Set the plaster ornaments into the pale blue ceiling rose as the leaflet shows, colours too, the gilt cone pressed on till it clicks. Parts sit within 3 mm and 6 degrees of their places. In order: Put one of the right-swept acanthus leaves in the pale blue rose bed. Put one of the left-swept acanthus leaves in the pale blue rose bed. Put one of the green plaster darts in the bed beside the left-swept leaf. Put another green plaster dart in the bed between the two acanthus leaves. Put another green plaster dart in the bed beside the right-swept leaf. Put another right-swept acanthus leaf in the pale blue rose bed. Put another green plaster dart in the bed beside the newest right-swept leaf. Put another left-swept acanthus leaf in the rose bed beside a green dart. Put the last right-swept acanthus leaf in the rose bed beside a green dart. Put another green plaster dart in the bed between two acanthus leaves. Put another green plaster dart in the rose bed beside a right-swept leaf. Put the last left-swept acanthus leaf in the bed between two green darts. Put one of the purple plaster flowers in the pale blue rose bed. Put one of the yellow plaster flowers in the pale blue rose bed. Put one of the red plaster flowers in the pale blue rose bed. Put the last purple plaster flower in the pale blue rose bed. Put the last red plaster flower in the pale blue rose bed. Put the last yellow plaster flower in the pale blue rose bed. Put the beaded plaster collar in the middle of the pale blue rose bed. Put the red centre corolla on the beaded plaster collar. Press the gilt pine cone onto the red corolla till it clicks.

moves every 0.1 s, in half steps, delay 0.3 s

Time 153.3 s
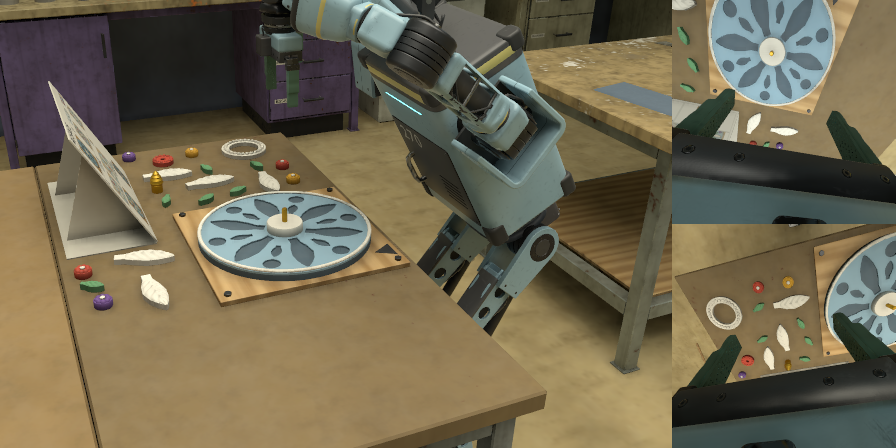C527 R471626718499600500541500409110e500577789 L473621623499600500541500409110e537588586

hold
L511506483500498500500
L526514459499494498500
L542520437499488498500
L553526422500482500500e562516434
L558528416500480500500e571518435
L559526414500478500500e572522439
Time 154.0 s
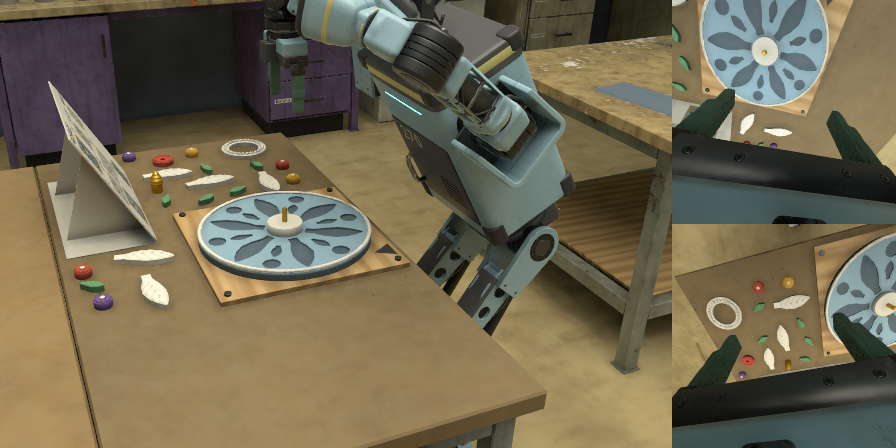C527 R471626718499600500541500409110e500577789 L477623617500600499544500410110e539589582

L557528415500478500500e571528443
L557528415499476498500e571530450
L557528415499474498500e572534456
L559528414500474500500e573536460
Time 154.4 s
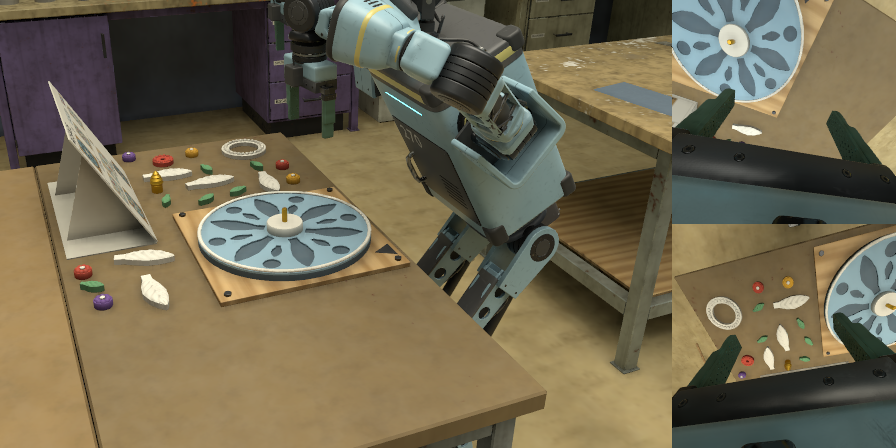C527 R471626718499600500541500409110e500577789 L490629598499600500558500418110e554594567

L558528416500474500500e570542463
L557528415499474498500e564554465
L557530415499476498500
L556528413500474500500
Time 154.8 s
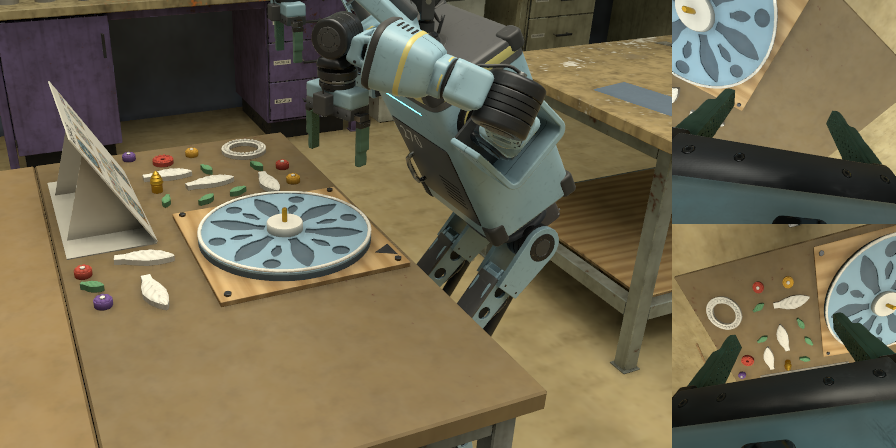C527 R471626718499600500541500409110e500578789 L503636579499600500572500431110e570601557

L557528415498476501500
L558528416497478499500
L556528417499480498500
L555526420500482500500
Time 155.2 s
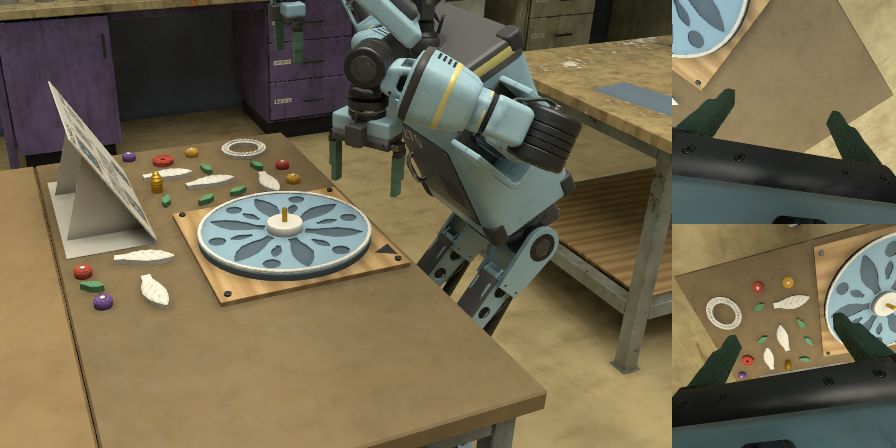C527 R471626718499600500541500409110e500577789 L515642560500600500585501447110e585613550

L545522434500486500500
L532516453500492500500
L516508473498496501500
L507502489
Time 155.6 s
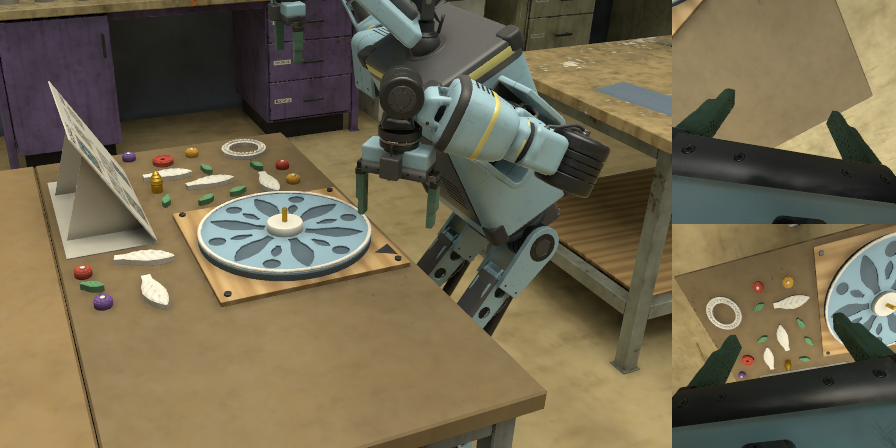C527 R471626718499600500541500409110e500577789 L528648542500600500591500460110e597622548

hold
hold
hold
hold
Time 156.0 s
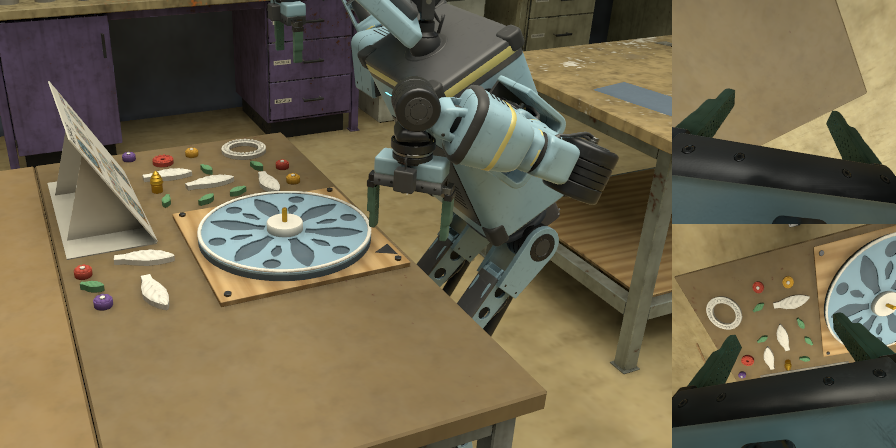C527 R471626718499600500541500409110e500577789 L531650537500600500593500462110e601625548

R497498503498502501500
R493498509498504501500
R487496517496506501500
R483494523494508502500e512510521
R478494529492512503500e515510524
R475494536492514503500e515518531 L500500500
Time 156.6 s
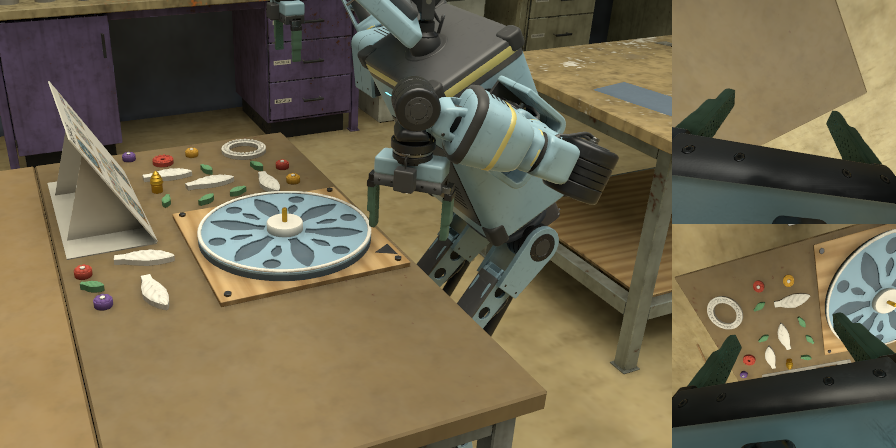C527 R470626719499600499539499408110e500578790 L531650537500600500593500462110e601625548

R470496542491514503500e514524535
R468498549491516503500e516528539
R468500554488518502500e514534542
R467504556487520500500e515540543
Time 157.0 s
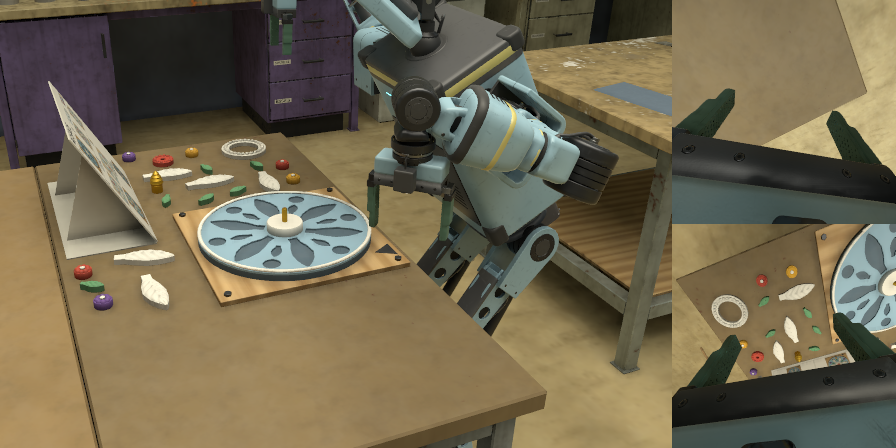C527 R465624726497600493530494405110e503581796 L531650537500600500593500462110e601625548

R466510561485520501500e513546544
R466516561485518501500e511552545
R464522561485518499500e508556542
R465530559486518496500e504560537
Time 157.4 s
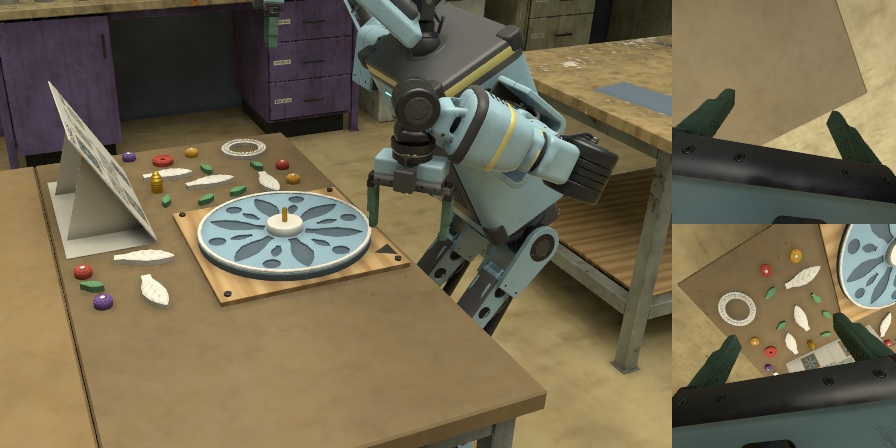C527 R457625738494598484516485403110e506589805 L531650537500600500593500462110e601625548

R466538554485516494500e499566534
R467548545483514495500e495570529
R466556537485512493500e490574525
R467560526487508492500e481576517
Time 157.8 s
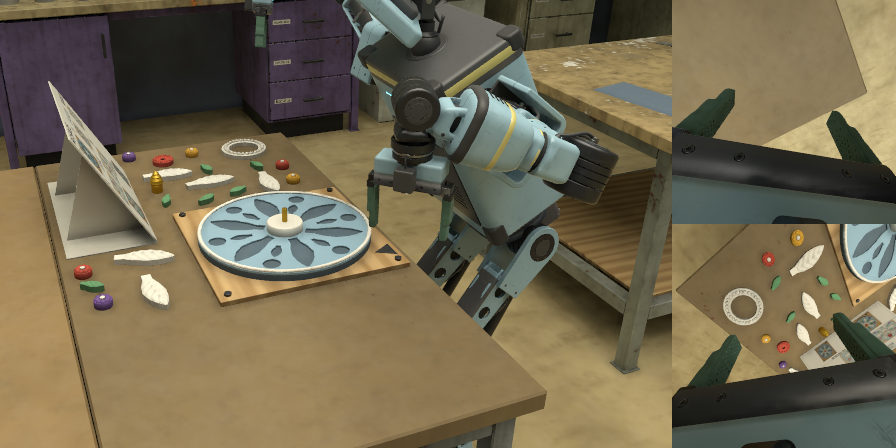C527 R450630752493596473503473404110e508602815 L531650537500600500593500462110e601625548

R467566514489506491500e474576509
R468570500490504491500e469576502
R470570487490500491500e459570493
R470568474492496490500e454564484
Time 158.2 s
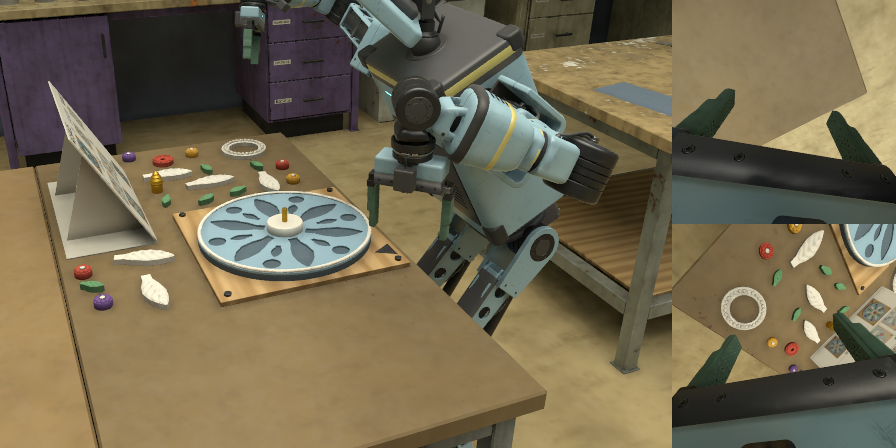C527 R442643759495592462493461408110e505618820 L531650538500600500593500462110e601625548

R470566462497492491500e448560478
R473564452500490494500e445552470
R476556443502488495500e443540463
R478550436505488496500e443534458
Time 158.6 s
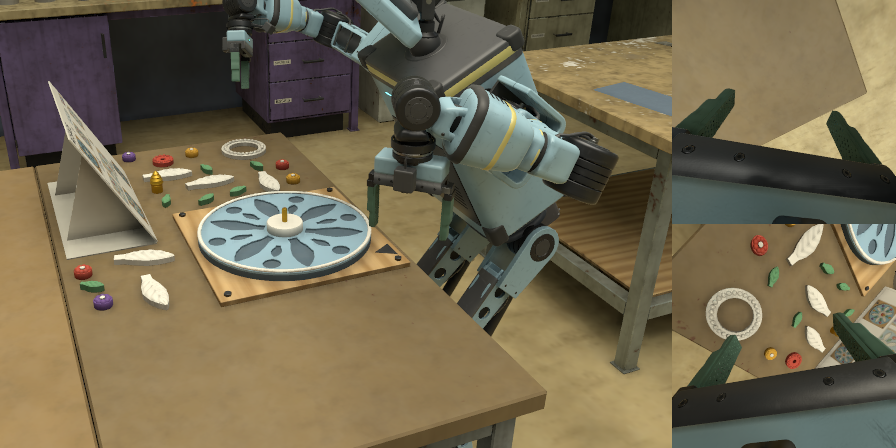C527 R436658756503590456491456411110e497634819 L531650538500600500593500462110e601625548

R479542433506486498500e444524454
R481538433508484499500e444514449
R483532432511484502500e448508448
R485526433514484504500e449498446
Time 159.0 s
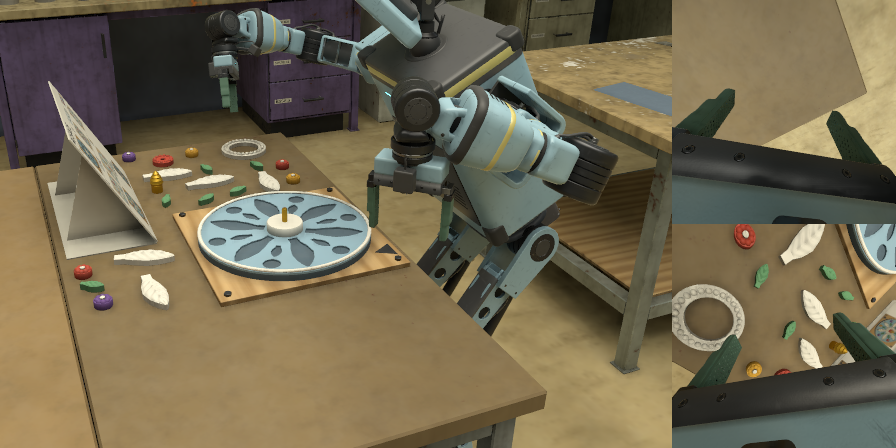C527 R430671743511590458498458409110e484644811 L531650537500600500593500462110e601625548

R487520439515484506500e454490448
R489514444515484507500e459486449
R489510451516486509500e463482449
R488506453516488509500e469476454
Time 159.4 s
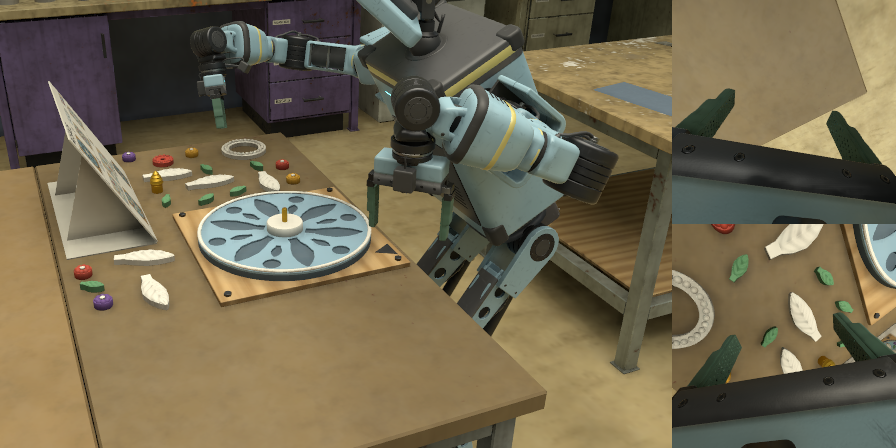C527 R426677728514594468510467406110e472646799 L531650537500600500593500462110e601625548

R488504460516488509500e471476453
R488500466516490509500e477476459
R490496472516490509500e480474460
R490496478514492510500e484476465
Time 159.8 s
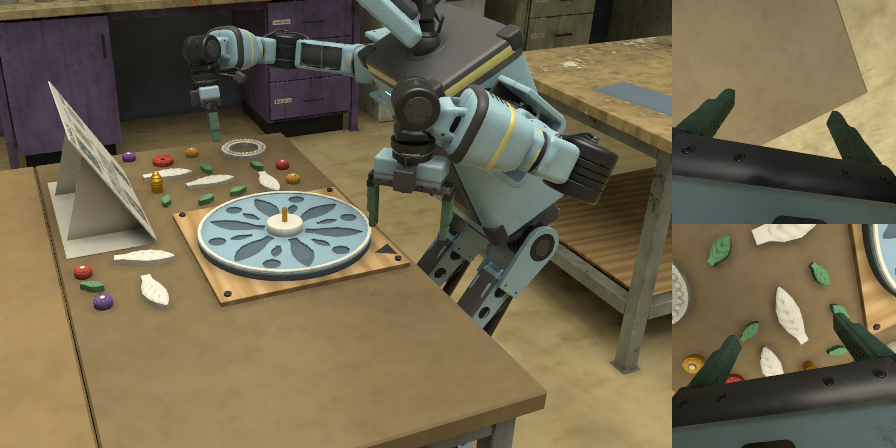C527 R423680717511598482522480405110e464642788 L531650537500600500593500462110e601625548

R492496482511494509500e488478472
R491494486510496509500e493480479
R492496490507496508500e495484485
R495496491506496504500
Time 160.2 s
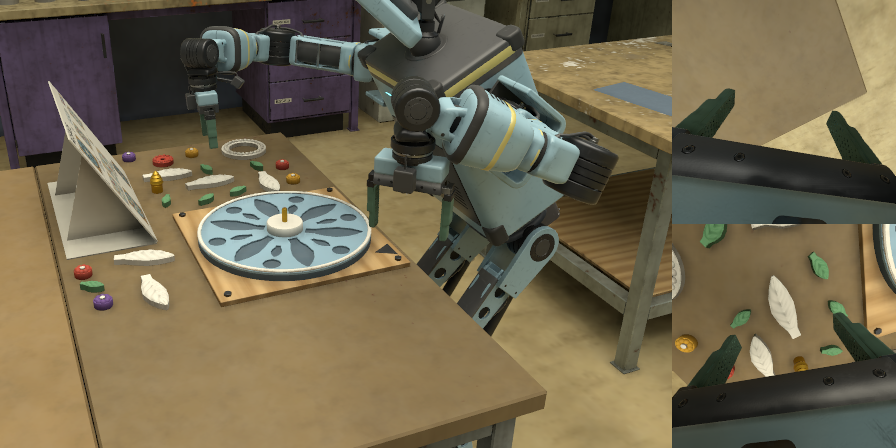C527 R421679711505600494530493405110e459636779 L531650537500600500593500462110e601625548

R498500494505498502500
hold
hold
hold
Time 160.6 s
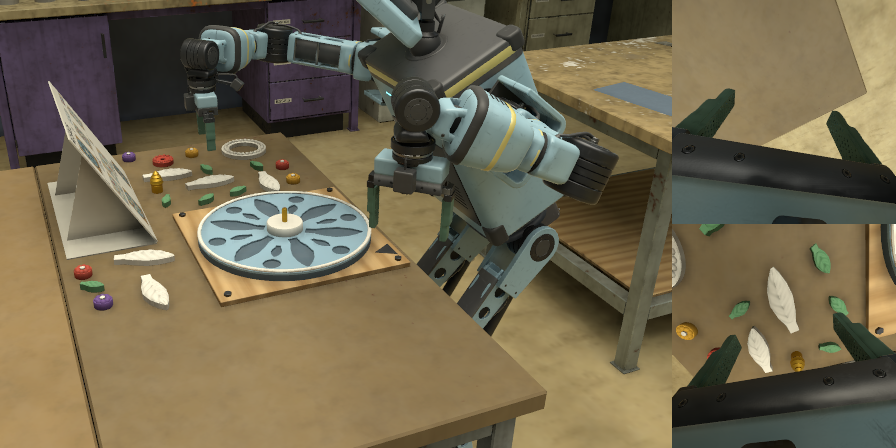C527 R420678709501600500532499405110e458633775 L531650537500600500593500462110e601625548

R501524504500500500460
R502548506500500500460
R502558506500500500460
R501554502500500500466
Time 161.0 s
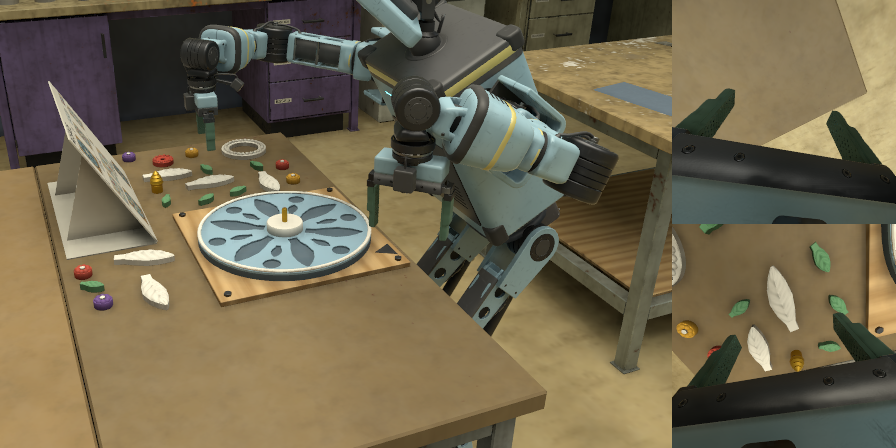C527 R420678709500600500533500405110e458633774 L531650537500600500593500462110e601625548

R501554502
R501554502e501516504
R501556502e501514502
R499552503
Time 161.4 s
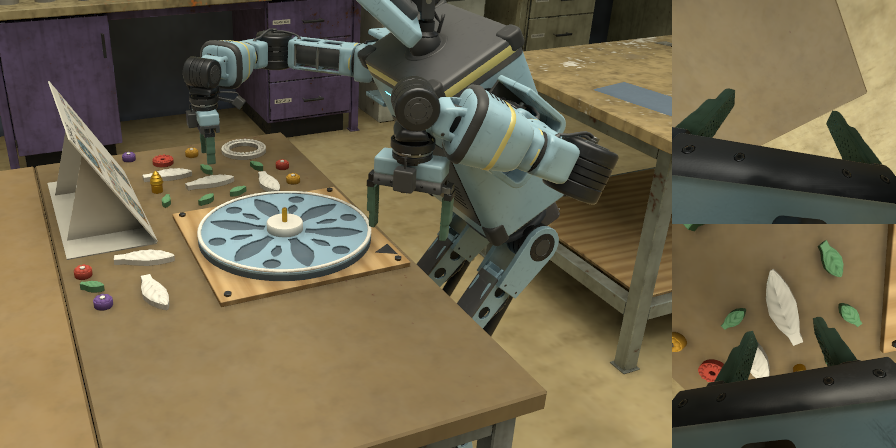C527 R420691709500600500533500405062e458638776 L531650538500600500593500462110e601625548

R501540502
R500524500
R500514500
R500508500
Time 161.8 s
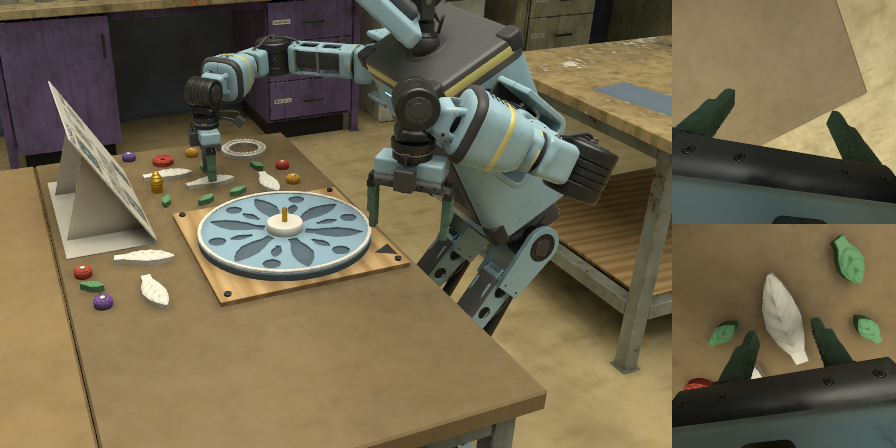C527 R420703710500600501533501405062e458642776 L531650537500600500593500462110e601625548

hold
hold
R500500500500500500479
hold
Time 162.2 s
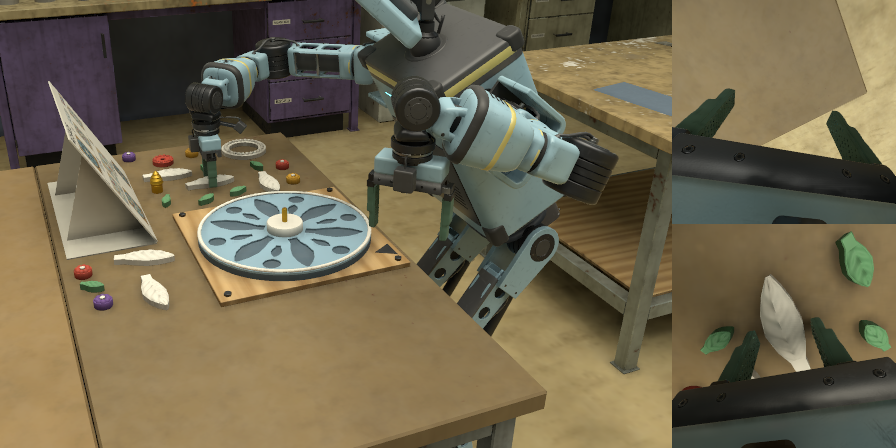C527 R420706710500600500533500405062e458643776 L531650537500600500593500462110e601625548

hold
hold
hold
hold
R500470500500500500495
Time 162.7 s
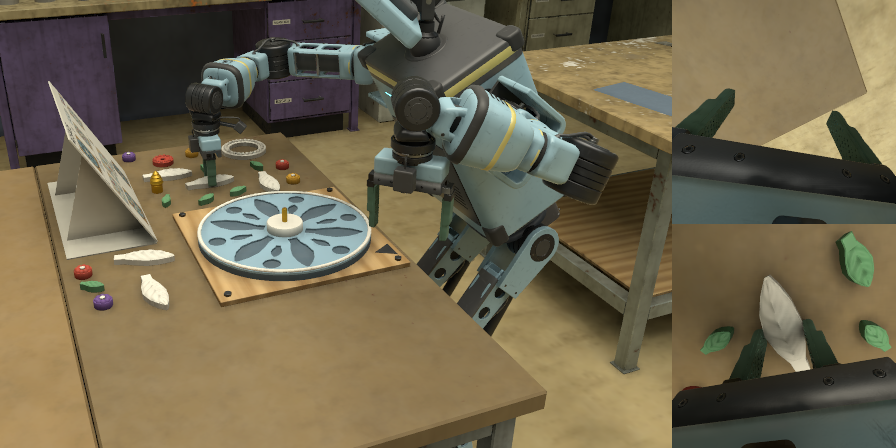C527 R420706710500600500533500405044e458643776 L531650537500600500593500462110e601625548

R503442497
R518430485498496501500
R537436472500492500500
R555450458502490499500e495476485
R572466445502490499500e491478474
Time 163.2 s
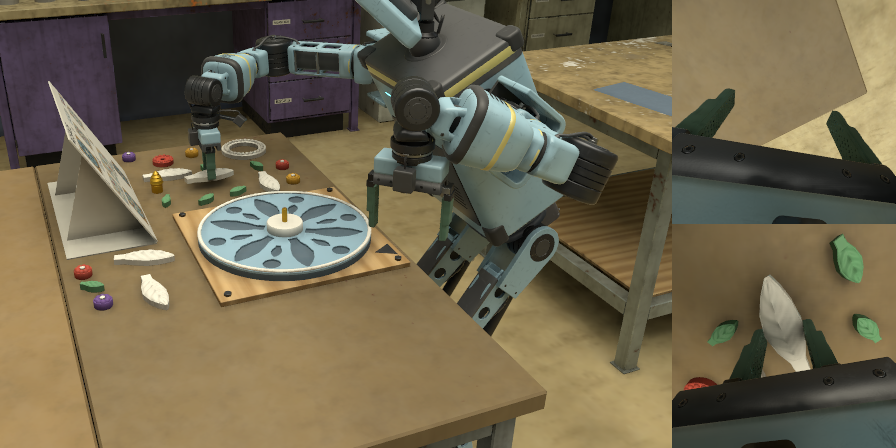C527 R421697709500600500533500406044e458640777 L531650537500600500593500462110e601625548

R578482439500488500500
R581494440499486498500
R582498438499486498500
R580500438500486500500
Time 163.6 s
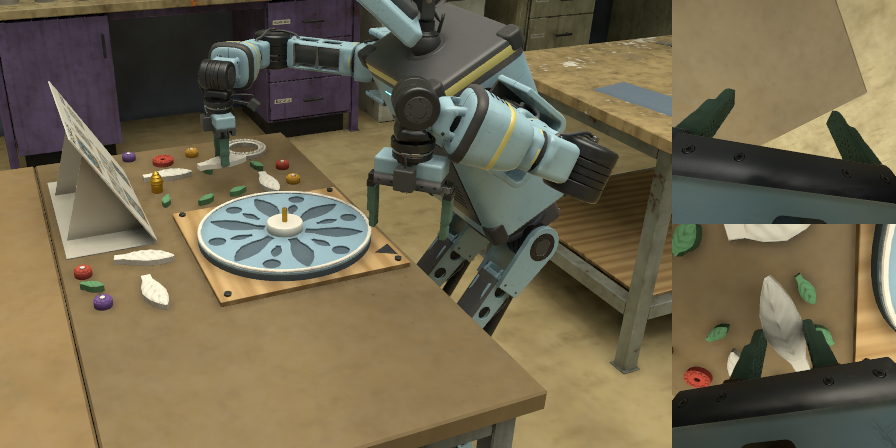C527 R432688701499600500539501408044e457636773 L531650538500600500593500462110e601625548

R580500438500486500500e488494441
R582500438499486498500e490492434
R580498438499486498500e492496433
R580500438500486500500e494498428
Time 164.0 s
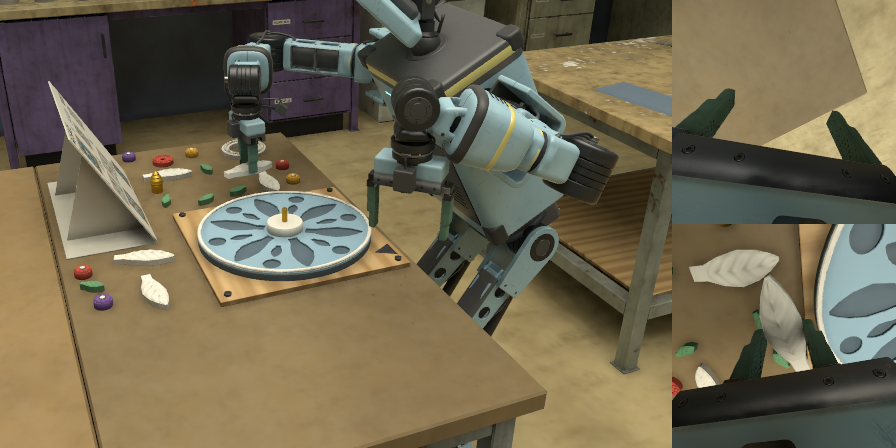C527 R450687687500600500549501413044e454636763 L531650538500600500593500462110e601625548

R580502438500486500500e499498418
R578504439500488500500e502498421
R576506440500490500500
R570510446497490499500
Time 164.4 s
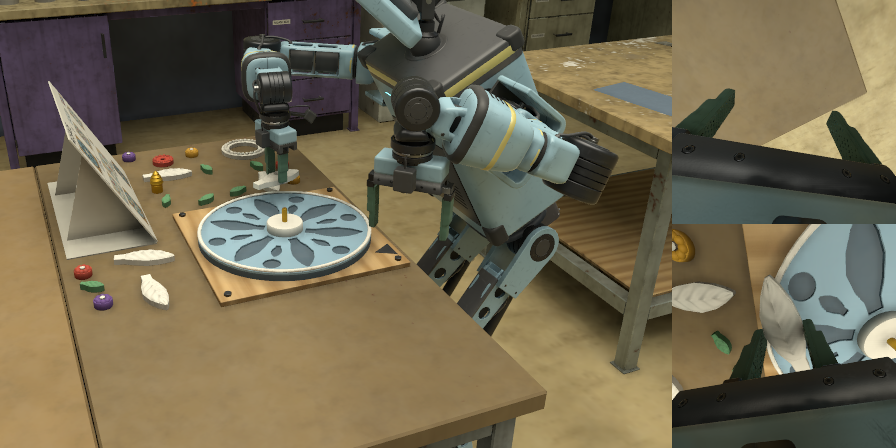C527 R468687673500600500558500418044e452635748 L531650537500600500593500462110e601625548

R552518461
R530520477500496500500
R513512489
hold
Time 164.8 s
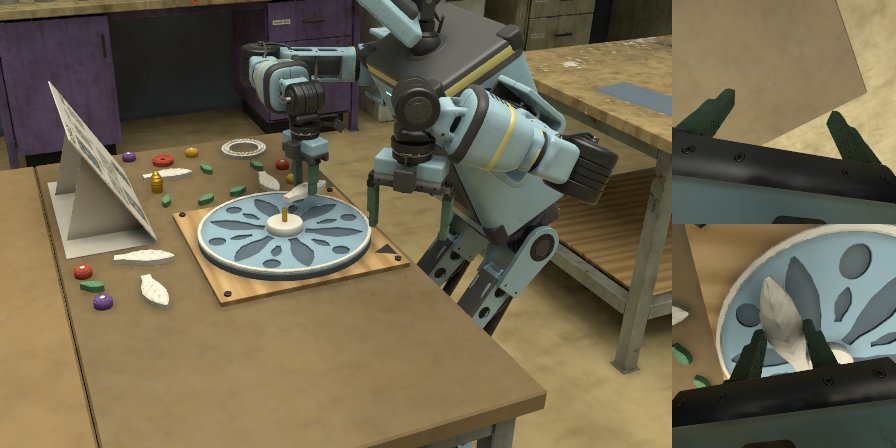C527 R485689659500600500565500424044e453635730 L531650537500600500593500462110e601625548

hold
hold
hold
R503510501500502500500
R505522502
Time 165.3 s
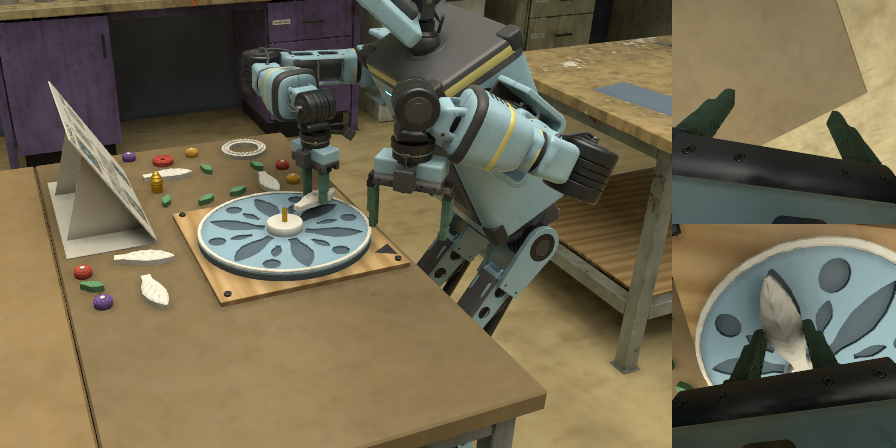C527 R489691656500600500566500425044e454637725 L531650537500600500593500462110e601625548

R503526503
R501524502
R500520500
R500514500
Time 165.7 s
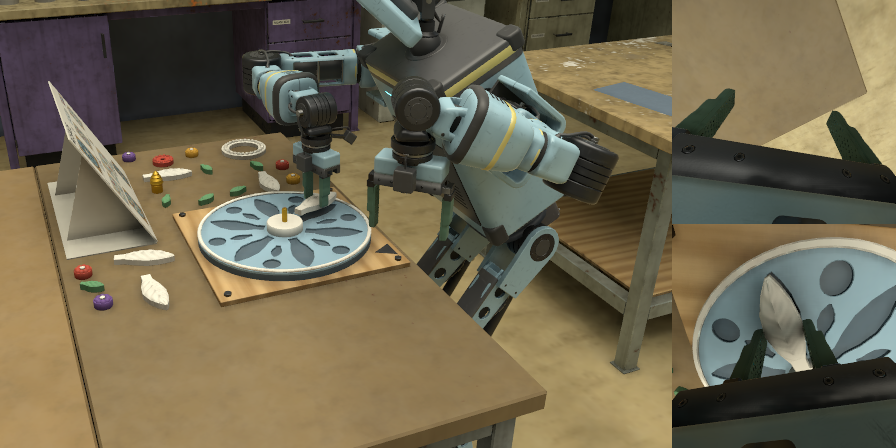C527 R489694656500600500565500424044e454638725 L531650537500600500593500462110e601625548

R500510500
R500506500
R500504500
R500504500
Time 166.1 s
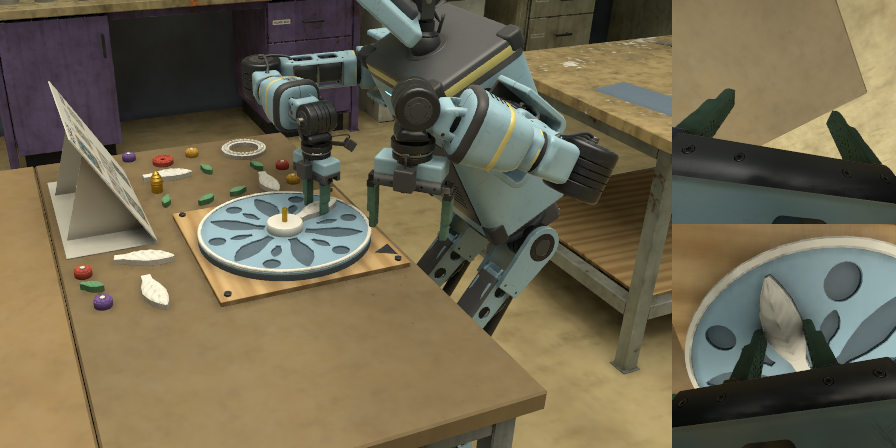C527 R489698657500600500565500424044e454641725 L531650537500600500593500462110e601625548

hold
hold
R500500500500500500510
R500500500500500500508
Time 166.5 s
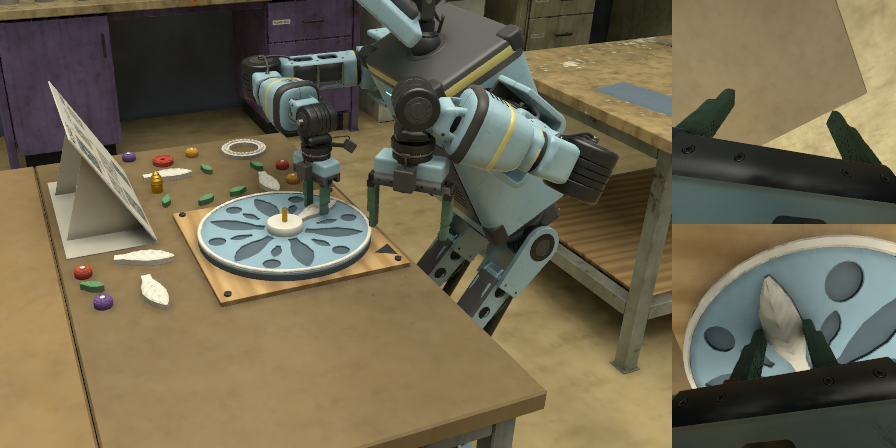C527 R489699657500600500565500424044e454642725 L531650537500600500593500462110e601625548

hold
hold
R500496500
R499476503500502500500
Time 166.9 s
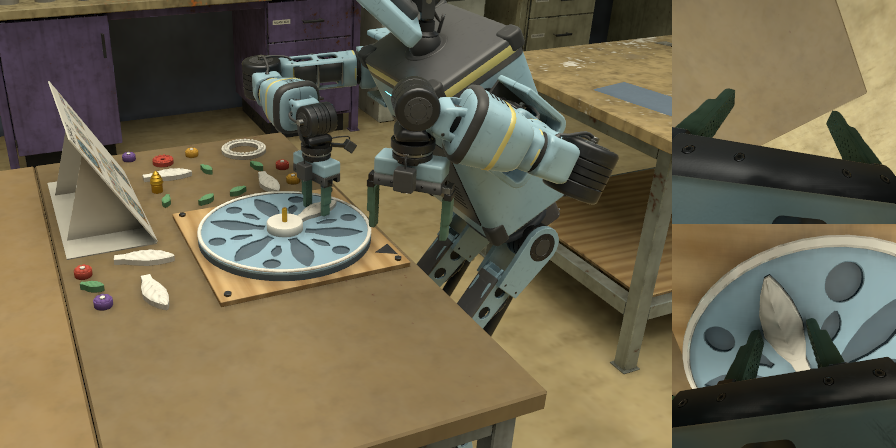C527 R489699657500600500565500424052e454642725 L531650537500600500593500462110e601625548

R494456508500508500510e497470510
R480458533500528500500e492470537
R463470557500548500500e489480565
R454482569500562500500e489490584
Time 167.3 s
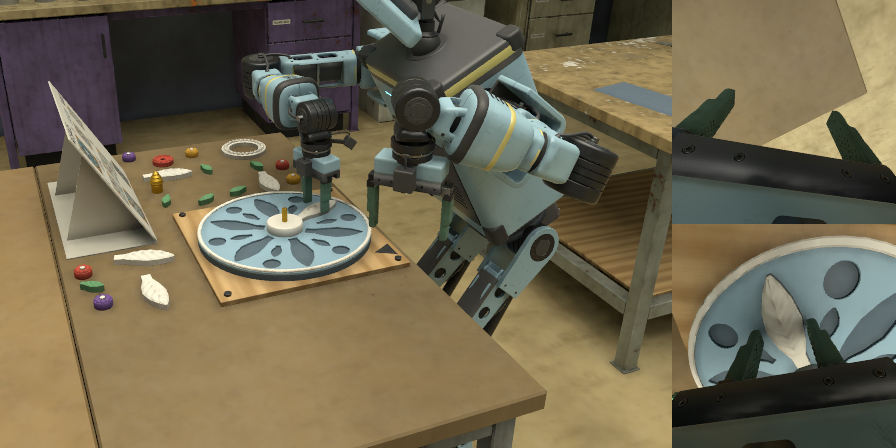C527 R489695657500600500564500423052e454641725 L531650537500600500593500462110e601625548

R452490574500570500500e494494591
R453496571500574500500e498498592
R457500566500574500500e504500579
R457500566502576499500e508498578
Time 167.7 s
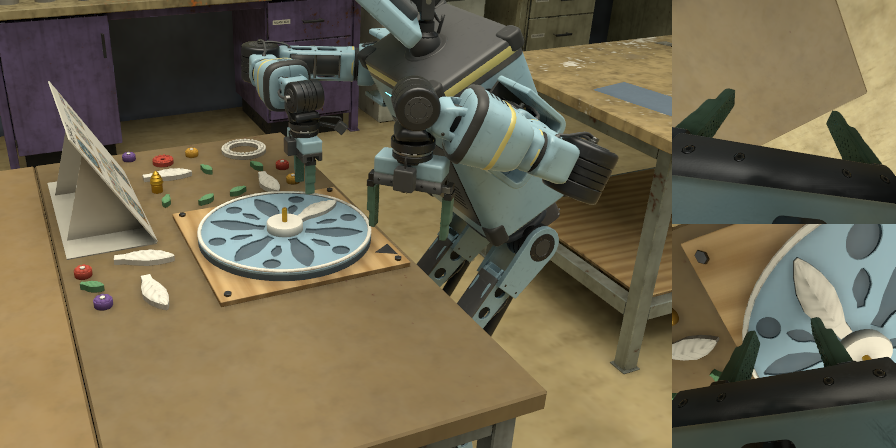C527 R481689670500600500530500405062e452636738 L531650538500600500593500462110e601625548

R457500566502574499500
R455502566500574500500
R454504569500574500500
R453506571501570502500
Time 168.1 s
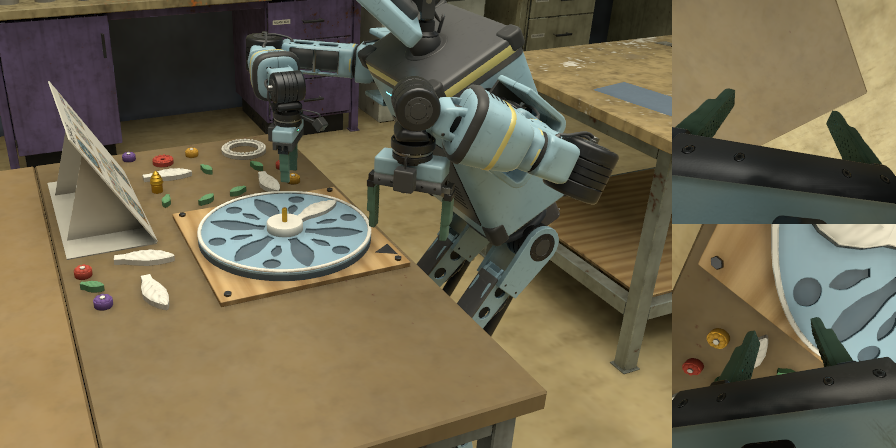C527 R471689685500600500473500404062e453635757 L531650537500600500593500462110e601625548

R455508571501564502500
R464514555500548500500
R476518536500528500500
R489512517502512499500
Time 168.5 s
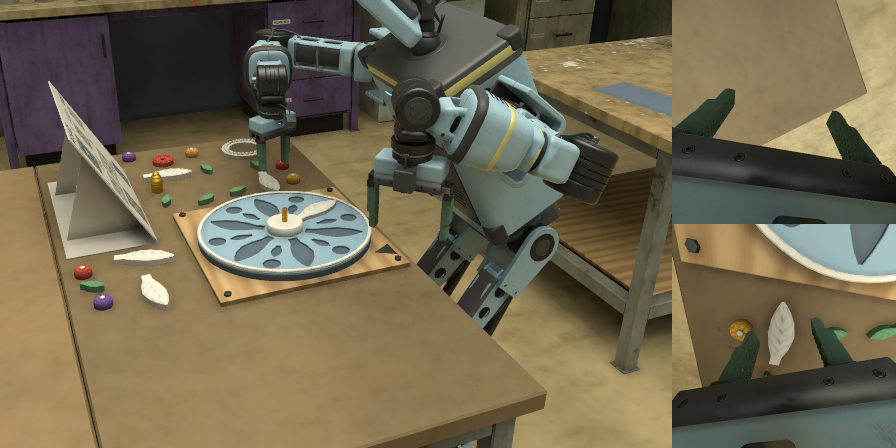C527 R461690701500600500426500432062e458637775 L531650537500600500593500462110e601625548

hold
hold
hold
R503520501e501500502
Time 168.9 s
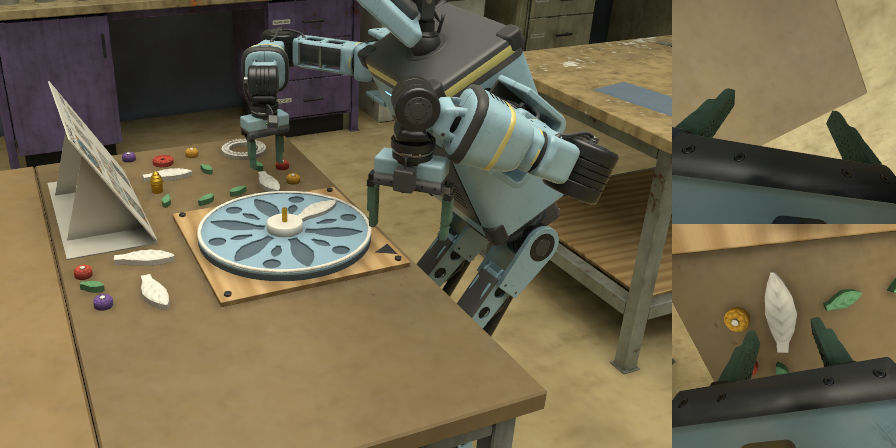C527 R456693708500600500415500448062e462638784 L531650537500600500593500462110e601625548

R505538502
R503546503500502500500
R501544502
R500534500
